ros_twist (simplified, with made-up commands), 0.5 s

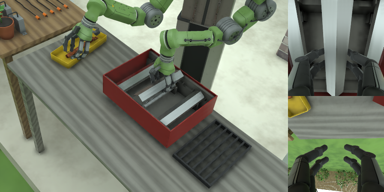R 451 -471 231, 41 -31 -86, 47 88 -9, 42, tips 19 -29 146, 18 29 146, -18 29 146, -18 -28 146. L 377 -61 149, 5 -2 -100, -40 -91 0, 49, tips 18 32 146, 18 -33 146, -18 -33 146, -18 32 146. Base. Camera 1490 209 1263, -66 -20 -73, -37 92 8

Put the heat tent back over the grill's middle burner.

right_twist: {linear: {x: 0.000, y: 0.000, z: 0.000}, angular: {x: 0.00, y: 0.00, z: 0.00}}
right_gripper: {position: 0.042}
right_thumb: {thumb_x: 0.000, thumb_y: 0.000, thumb_z: 0.000}
right_index: {index_x: 0.000, index_y: 0.000, index_z: 0.000}
right_middle: {middle_x: 0.000, middle_y: 0.000, middle_z: 0.000}
right_ring: {ring_x: 0.000, ring_y: 0.000, ring_z: 0.000}
left_twist: {linear: {x: 0.001, y: -0.001, z: -0.056}, angular: {x: 0.03, y: 0.08, z: -0.01}}
left_gripper: {position: 0.034}
left_thumb: {thumb_x: 0.000, thumb_y: 0.000, thumb_z: 0.000}
left_index: {index_x: 0.000, index_y: 0.000, index_z: 0.000}
left_middle: {middle_x: 0.000, middle_y: 0.001, middle_z: -0.003}
left_ring: {ring_x: 0.000, ring_y: 0.000, ring_z: 0.000}
cmd_vel: {linear: {x: 0.000, y: 0.000}, angular: {z: 0.000}}
